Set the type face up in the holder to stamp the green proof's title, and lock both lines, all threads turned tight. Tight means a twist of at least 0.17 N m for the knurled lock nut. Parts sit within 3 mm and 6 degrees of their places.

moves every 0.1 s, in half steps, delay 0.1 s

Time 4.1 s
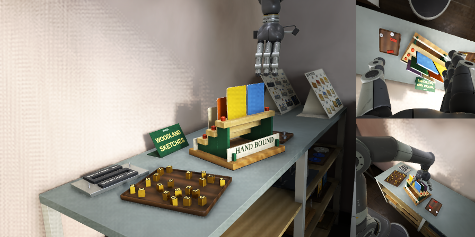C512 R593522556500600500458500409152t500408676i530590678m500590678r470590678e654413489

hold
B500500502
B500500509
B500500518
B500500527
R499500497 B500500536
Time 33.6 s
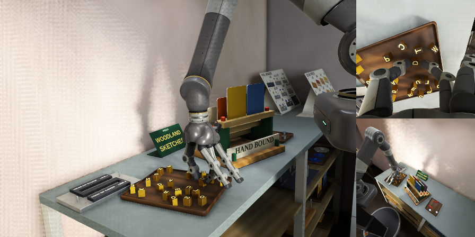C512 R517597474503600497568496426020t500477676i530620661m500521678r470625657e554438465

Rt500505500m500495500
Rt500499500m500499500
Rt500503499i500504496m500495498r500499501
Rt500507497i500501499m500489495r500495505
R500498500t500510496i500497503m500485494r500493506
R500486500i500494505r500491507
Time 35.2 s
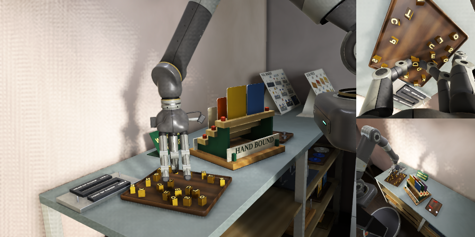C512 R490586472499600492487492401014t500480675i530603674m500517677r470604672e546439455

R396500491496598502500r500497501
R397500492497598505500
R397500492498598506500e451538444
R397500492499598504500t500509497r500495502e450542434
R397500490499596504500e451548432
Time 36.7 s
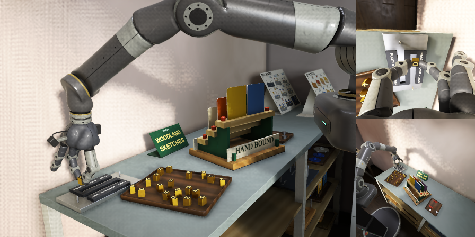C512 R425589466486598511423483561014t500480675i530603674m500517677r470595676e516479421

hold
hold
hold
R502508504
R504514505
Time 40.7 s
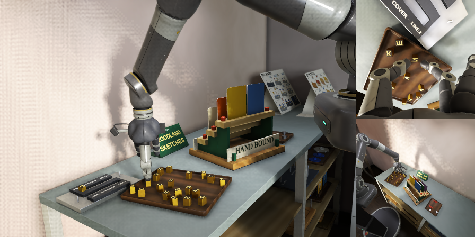C512 R474592478500600504493496600025t500475676i530625657m500523678r470625657e524459418

hold
hold
R498506499
R498514499
R498520499
R499524502t500505500m500497501
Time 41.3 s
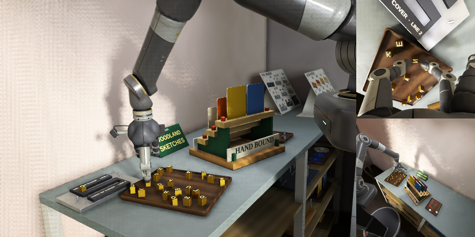C512 R474593478500600504492496600025t500475676i530625657m500523678r470625657e523460419

R501520503m500496501
R502510501t500506500
Rt500506500m500494500
R501500498t500501500m500498500
Rt500503498i500499501m500493497r500498501
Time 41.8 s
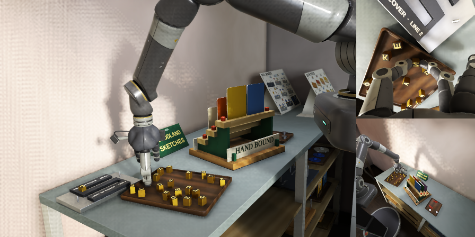C512 R474597478500600504493496600017t500480676i530625657m500520679r470625657e522463419

Rt500506497i500493506m500488495r500495504
R500498500t500510496m500484493r500493506
R500484500i500492506r500492506
R497466501i500492506r500492506
R494452498500496500500i500492506m500486495r500492506
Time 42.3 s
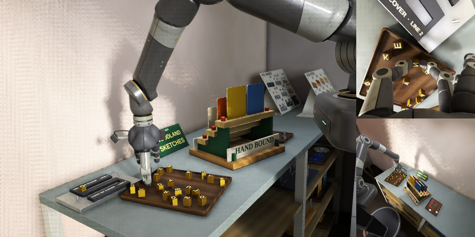C512 R473595478500600504492496600014t500480676i530617663m500518678r470616664e523460419

R483448496500490500500i500492505r500492505
R451462491504474501500i500492505r500492505e500500488
R417482484507458500500i500492505r500492505e488524490
R391496476509444501500i500492505r500492505e479540498
R377500476511434505500i500492505r500492505e478544507
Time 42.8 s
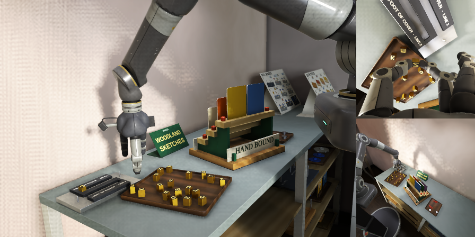C512 R460585475498600507468493594014t500480676i530605671m500518678r470605671e522462417

R377502476510434507500i500493503r500493504e477550516
R384502476507438507500e479552522
R411510482504454508500
R442514490503470507500i500498501r500499500
R472514499501484506500
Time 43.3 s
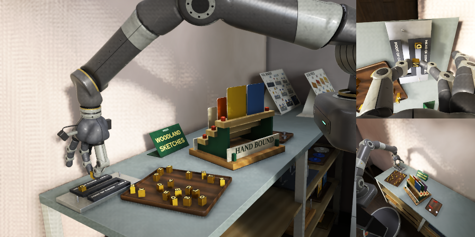C512 R432587470489599511427485566014t500481676i530597675m500518678r470597676e517474421

R491512499
R498508499501500503500r500498501
R500504500
hold
hold
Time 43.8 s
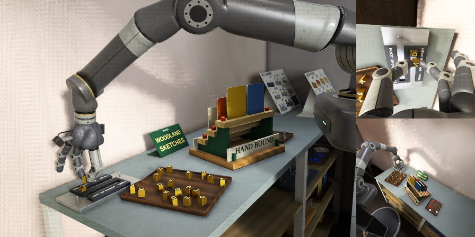C512 R428589469486598511422483561014t500481676i530595676m500518678r470595676e516477423

hold
R502504501
R503510499500498500500
R501516498
R498516499
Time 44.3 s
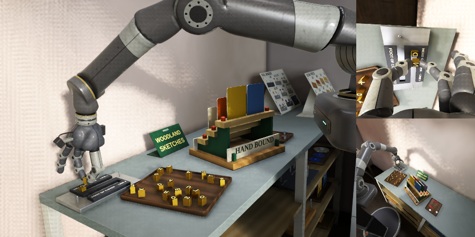C512 R428591469486598511422483560014t500481676i530595676m500518678r470595677e516477423

R500514500
R501510498
R501506498499500497500
R499502497498500496500
R497502501496500492500
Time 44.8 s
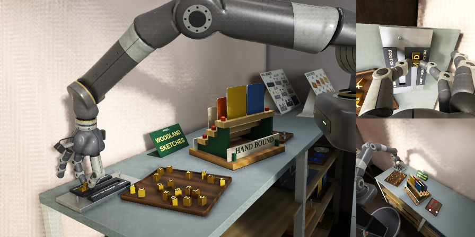C512 R428594469487599510422483560014t500481676i530595676m500518678r470595677e515480423

R494504501492500487500t500507497m500489496
R494504501489500488500t500502499m500496499
R494502501490500489500t500499500m500501500
Rt500498500m500502500
R500500500498500499500t500497500m500502500
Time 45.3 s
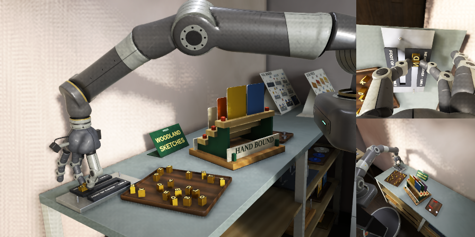C512 R427595469497600503421495561016t500480676i530595676m500519678r470595677e514490430

hold
hold
R500486500t500498500m500502500
R500470500500498500500t500498500i500510495r500510495
R509462501500492500500t500498500i500517491r500517491
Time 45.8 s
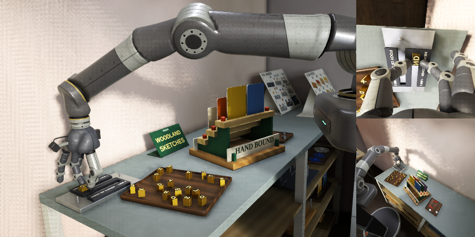C512 R427594469497600503421496561021t500477676i530595676m500522678r470595677e514490431

R522462503500482500500i500517490r500521487
R548476503500460500500i500516489r500519487
R573488505500438500500t500499500i500514490
R594496507498422499500i500511492r500508493
R605498507499412497500r500504496
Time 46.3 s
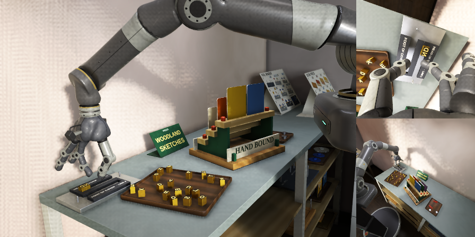C512 R437586469496600502406496534025t500475676i530618663m500523678r470620661e518472429

R613500507501408498500i500502498r500503497
R617500508501404498500i500502498r500505496e553422540
R618500510499402497500e554432545
R616500509499402497500
R609504509499410497500
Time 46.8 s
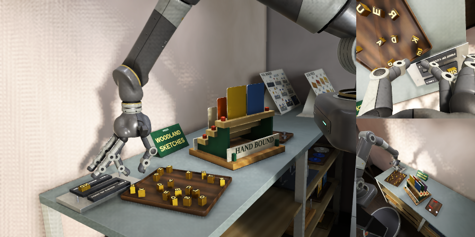C512 R468586471496600499415496447025t500475676i530622659m500523678r470623658e533448439

R600508508499418497500i500503497
R575514506499438497500
R547520505499462497500
R522522503499482497500
R506518502
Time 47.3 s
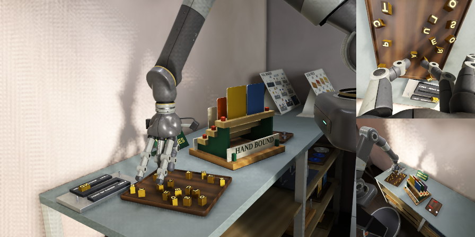C512 R491589473498600497467496406025t500475676i530622659m500523678r470625657e544439451

R502510501
R502506501500500500500
hold
hold
hold
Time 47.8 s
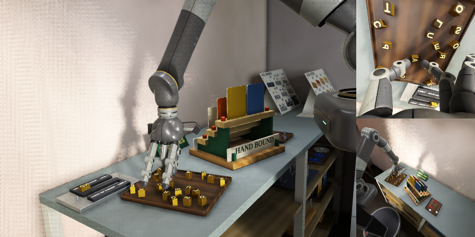C512 R492592473499600497469496405025t500475676i530622659m500523678r470625657e543441452

R500506500
R502514501
R502522501
R501524498t500504500i500503498m500495500
R501520498t500505500m500494500
R500510500
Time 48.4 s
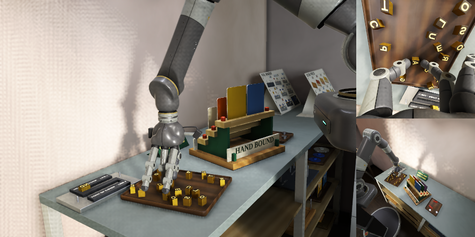C512 R492596473499600497469496405024t500475676i530623659m500522678r470625657e541443453

R500504500t500505500m500494499
Rt500501499m500496498r500499501
Rt500504498i500496504m500491496r500497503
Rt500508497i500493506m500486494r500493506
R500498500t500509497i500493506m500485495r500492507
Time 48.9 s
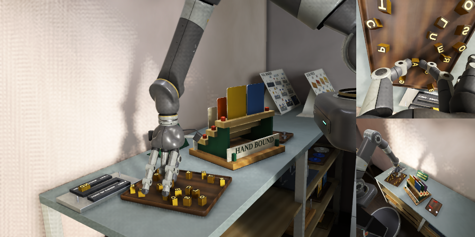C512 R492597473499600497469496405015t500479675i530623658m500517678r470624658e540444453

R502484501i500492506m500486495r500492507
R500468500i500492506r500492506
R496454499500504500500i500492506r500492506
R486448500500512500500i500492505r500493505
R461460501497534501500i500492505r500494504
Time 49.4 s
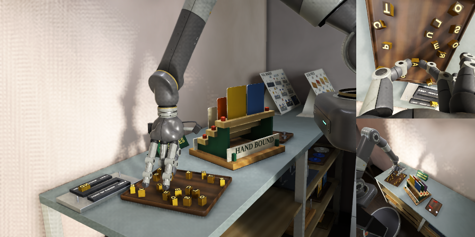C512 R491588473498600497465496406014t500479675i530610669m500517678r470611669e544439451

R435480500494558501500i500492505r500498502
R409494500496578502500i500492505r500498501e457532464
R395498500495592504500e449542454
R388498496496600507500i500497501r500499500e448546452
R390500497497600508500
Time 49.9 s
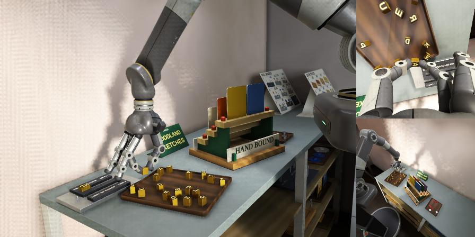C512 R469585473493600495415492448014t500479675i530600675m500517678r470603673e536445444

R393500499500596507500i500499500
R396502498502592508500i500497501r500506496
R398502498503590509500i500496502
R403504498503588509500
R423508497503568507500
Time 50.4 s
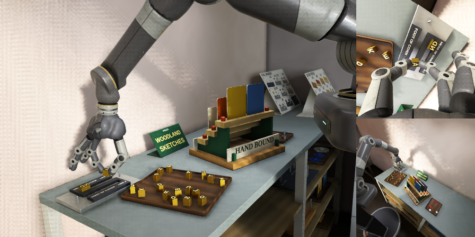C512 R440586472487599505408486535014t500479675i530596676m500517678r470602674e523462429

R449514498502544504500
R474516502502524504500
R492514502
R499508502
R502504501
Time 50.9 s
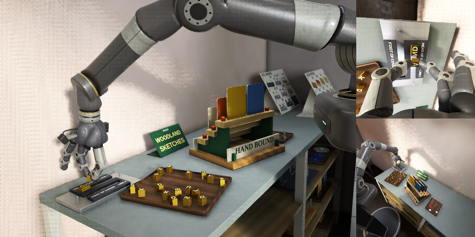C512 R430589472487599510423483561014t500479675i530595676m500517678r470602674e517476423

hold
hold
hold
R500506500
R499512502502500501500
R499514502
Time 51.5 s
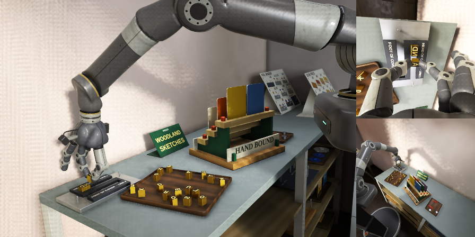C512 R430590472486598511422483561014t500479675i530595676m500517678r470602674e517476423

R500514500
R501512498
R501510498
R499506497498500499500
R499504497498500496500
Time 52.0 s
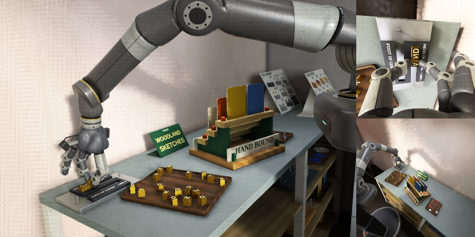C512 R430594472486598511423482561014t500479675i530595676m500517678r470602674e516478423

R497504501494500491500
R494504501489500488500t500507498i500499500m500490497r500505497
R493504503489500488500t500502499i500499500m500497499r500502499
R496502502492500490500t500499500i500501500m500501500r500501500
R497500501496500495500t500497500i500501500m500502500r500499501
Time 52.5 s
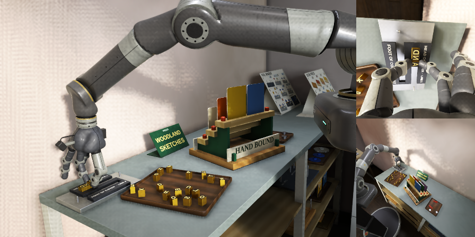C512 R429595472494600505422493562015t500479675i530594676m500517678r470604673e514486429

hold
R500500500
R500500500500500500500t500498500i500505497m500502499r500503498
Rr500505497
Rt500499500m500502500
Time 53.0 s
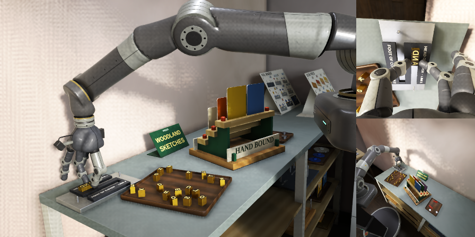C512 R429595472497600503421496562020t500476675i530598675m500520678r470602674e514488431

R500498500t500498500i500502499m500503500
R500486500t500498500
R503472499t500499500i500508496r500507495
R511462498500506500500i500514491r500512491
R523462494500512500500i500516489r500509493
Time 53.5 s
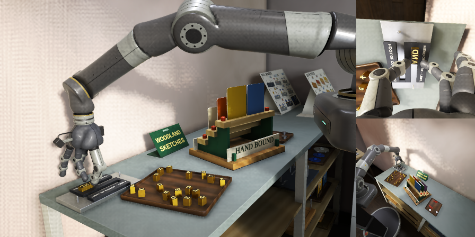C512 R429591472496600503422495562025t500474675i530605672m500523678r470608670e515484430

R548476489498526499500i500515489r500514489
R572490485498542499500i500511492r500512490e519436446
R591496481501552498500i500507494
R604498477501560498500r500505496
R614500477499564497500r500505496
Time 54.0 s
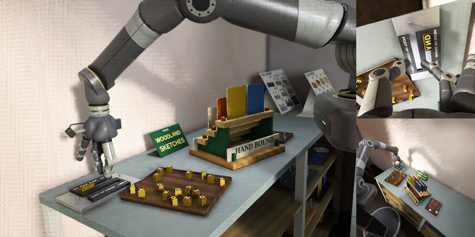C512 R447586468497600504449495586025t500474675i530623659m500523678r470620661e521465416

R621500476499568497500i500505496
R622500475499570497500i500505496
R623500473499570497500r500502498e536458442
R625500474498570499500i500503497e536464445
R622500475500568500500
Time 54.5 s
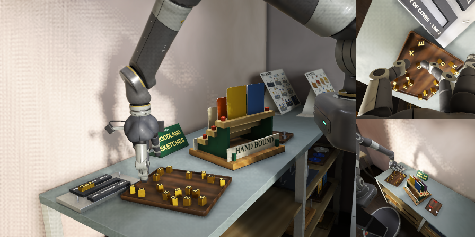C512 R481586461500600504513496599025t500474675i530624658m500523678r470623659e531451400

R616502476499566497500r500503497
R608508478499562497500
R583514483499548497500
R554518490499530497500
R527520496501514498500
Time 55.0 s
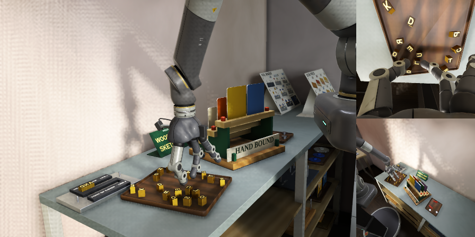C512 R508588455501600503561497579025t500474675i530625657m500523678r470622659e537446393

R508518498
R501512498
R500506500498500499500
hold
R499502502500500500500
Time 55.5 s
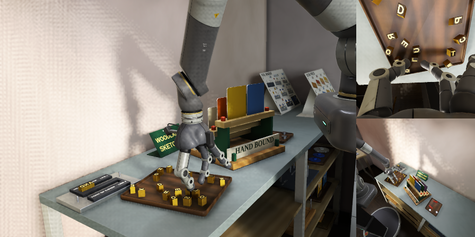C512 R511591454502600502566497575025t500474675i530625657m500523678r470622659e536448393

hold
hold
hold
R498506499
R497514498
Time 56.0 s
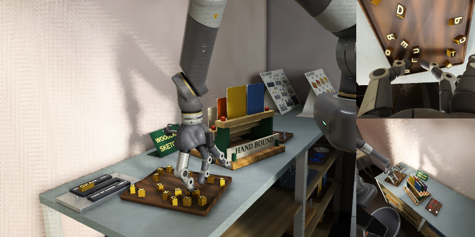C512 R511592454502600503566497575025t500474675i530625657m500523678r470622659e535449393

R498520499
R499524502t500503500m500497500r500503498
R502518501t500504500m500496500
R500510500
Rt500504500m500496500
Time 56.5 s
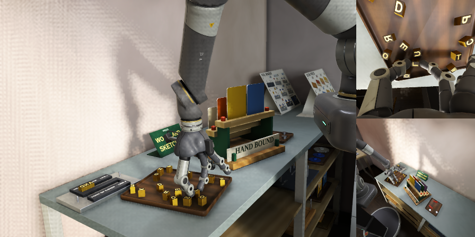C512 R511597454502600503566497575020t500477675i530625657m500521678r470624658e533452394

Rt500504500m500496500
Rt500501500m500500501
Rt500502499i500498502m500496498r500499501
R500498500t500505498i500493506m500490496r500494505
R500486500t500508497m500486494r500493506
R500470500i500492506r500492506
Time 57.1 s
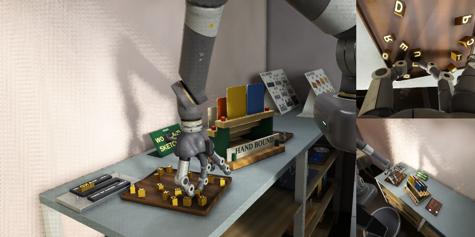C512 R511597454502600503566496575015t500479675i530621660m500518677r470622659e533452394

R497456501500498500500t500509497i500492506r500492506
R488450504501492498500i500492506r500492506
R462460511501478498500i500492505r500492505
R434478517502462497500i500492505r500492505
R407492525504444498500i500492505r500492505e474526514
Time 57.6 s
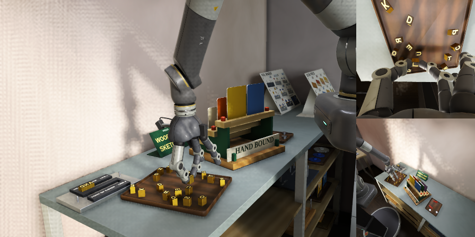C512 R505586456502600504556496583014t500480675i530609669m500517677r470609668e537446393

R386498531506432499500i500492505r500492505e466534523
R379500531506430499500i500492505r500492505
R379500531506428499500i500493503r500492504
R378500532506426502500
R378500532507428504500
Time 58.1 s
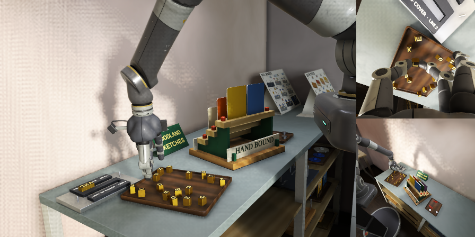C512 R473585464501600510494490599014t500480675i530598675m500517677r470598675e529455401

R378500532507428504500i500498501r500498501
R381500532504428505500
R388502532504432505500
R400504528503440507500
R427510519503456507500
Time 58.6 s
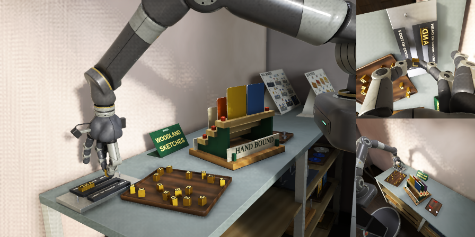C512 R441586473491599512434485574014t500480675i530595676m500517677r470595676e520467417

R456514512501474506500
R481514504501488503500
R494512501
hold
R501502498501500503500
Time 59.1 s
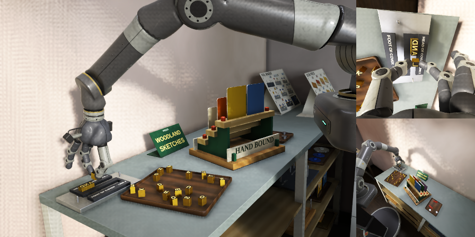C512 R432589475487599511422483561014t500480675i530595676m500517677r470595676e517474425

hold
R500500500
hold
hold
R500506500498500499500
R499512497
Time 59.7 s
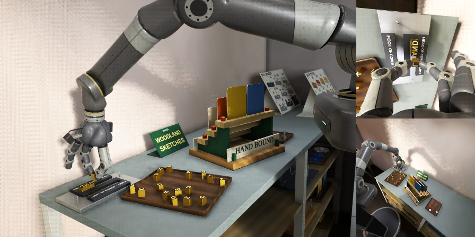C512 R432589475486598511422482560014t500480675i530595676m500517677r470595676e517474425

R498516499
R498514499
R501512498
R501510498
R501506498498498499500
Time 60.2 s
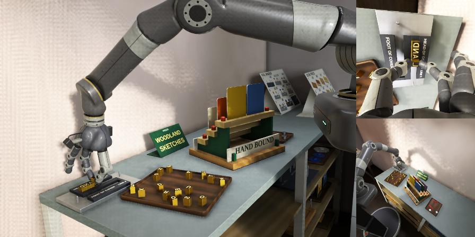C512 R432593475487599510422483561014t500480675i530595676m500517677r470595676e516477426

R499502497497500498500
R496502499493500493500
R494504501490500486500t500506498m500491497
R493504503490500486500t500502499m500497499
R494502501492500490500t500499500m500501500
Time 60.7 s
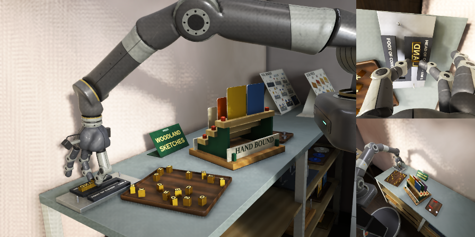C512 R431595475494600505421493561015t500479675i530595676m500518677r470595676e515485431

R498500499494500494500t500498500m500502500
hold
R500500500
hold
R500498500t500498500i500508496m500502500r500508496
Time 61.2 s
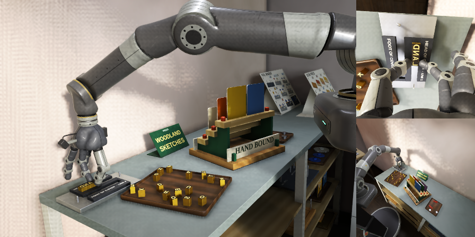C512 R431595475498600501421497561019t500477675i530595676m500520677r470595676e515488434

R500486500i500517491m500503500r500517491
R500470500500498500500t500498500i500517490r500520488
R506462499500490500500i500516489r500519487
R514462497500480500500i500514489
R531476496500456500500i500511491r500509492e513446487
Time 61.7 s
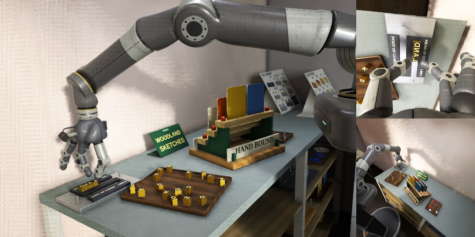C512 R432588474498600501418497557023t500475675i530615665m500522678r470617663e515483433

R547490495500432500500i500507494m500501501r500505495
R558498492500414500500i500504497r500504497
R565500492500404500500
R568500492500400500500
R569498490501400498500
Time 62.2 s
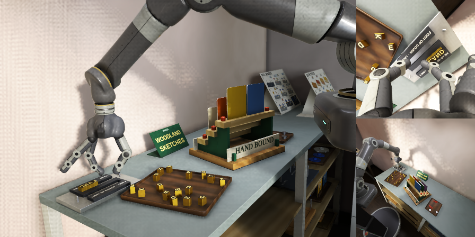C512 R446586472496600499401496485025t500475675i530625657m500524678r470625657e521466434

R567498489501400498500
R566500491500400500500
R565500492498400499500e534460532
R566500491499400497500e533466529
R566500491501402498500
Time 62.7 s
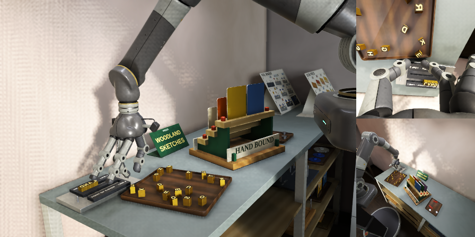C512 R465586470498600497457496410025t500475675i530625657m500524678r470625657e532450443

R566500491500402500500
R562502493498406499500
R555508493499416497500
R540516493501438498500
R525520495500462500500
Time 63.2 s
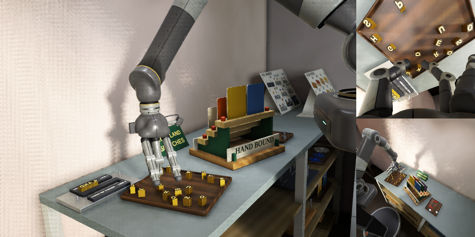C512 R482587467501600497542497409025t500475675i530625657m500524678r470625657e541443452

R513518499498482499500
R504516501
R500510500
R498504499
hold
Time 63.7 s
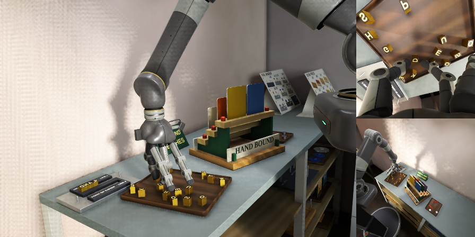C512 R484591467502600497553496415025t500475675i530625657m500524678r470625657e541444455

hold
R500508500
R499516497
R499522497
R498524499t500503501m500495500
